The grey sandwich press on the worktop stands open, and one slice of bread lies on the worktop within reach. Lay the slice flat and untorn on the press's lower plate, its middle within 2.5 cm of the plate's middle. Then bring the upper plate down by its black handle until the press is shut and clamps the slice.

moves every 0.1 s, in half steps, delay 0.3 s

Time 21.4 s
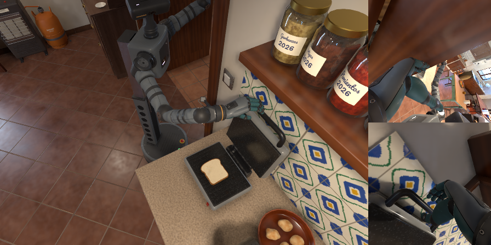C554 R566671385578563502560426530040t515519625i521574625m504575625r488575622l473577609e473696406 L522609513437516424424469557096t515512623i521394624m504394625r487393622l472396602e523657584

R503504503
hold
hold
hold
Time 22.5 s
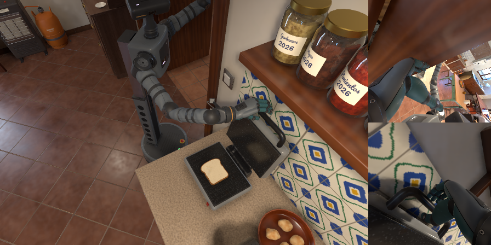C554 R574675387578563503559425530040t515519625i521574625m504575625r488575622l473577609e478696409 L522609513437516424424469557096t515512623i521394624m504394625r487393622l472396602e523657584

R501502503
R501502503497500501500t500506500m500495500r500495500l500496500
R501502503t500505500i500496500m500495500r500495500l500495500
R501502503t500505500i500496500m500495500r500495500
R501502503t500505500i500496500m500495500r500495500l500495500
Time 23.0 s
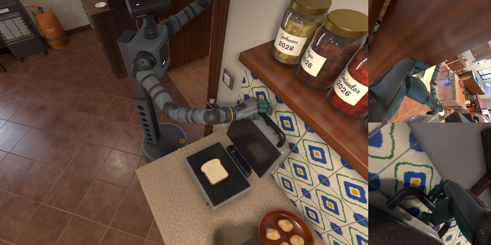C554 R574676387578563503559425530033t515523625i521571625m504571625r488571622l472574609e478696409 L522609513437516424424469557096t515512623i521394624m504394625r487393622l472396602e523657584

R501502503t500505500i500495500m500495500r500495500l500495500
R499502502t500505500i500496500m500495500r499500500l500495500
R490500498499502502500t500505500i500495500m500495500r500501500l500494500
R475496491497502503500t500505500i500495500m500495500l500494500
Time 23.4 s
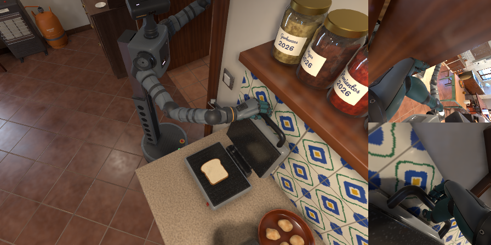C554 R575677387578563502559426531020t515530625i521566625m504565625r488565622l472568609e478695410 L522609513437516424424469557096t515512623i521394624m504394625r487393622l472396602e523657584

R456494481496502505500i500495500m500499499l500495500
R440492472495502507500t500501500i501500500m500497499r500499499l500495500
R423494462494502508500t500505498i500499499m500496498r500498499
R410498456491502509500t501509496i500497498m500495498
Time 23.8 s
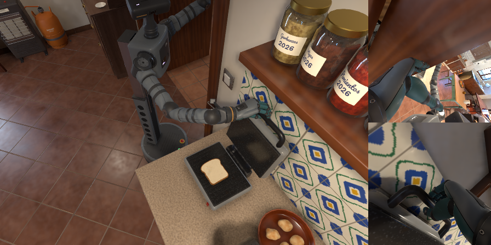C554 R574676386577564500561427532011t515535625i521561625m504562626r487566622l472562609e477696409 L522609513437516424424469557096t515512623i521394624m504394625r487393622l472396602e523657584

R406506454491504511500t501511496i499495498
R406512454491504511500
R407518457491502511500m501496499r500498500l501499500
R409524458491502511500t499507498
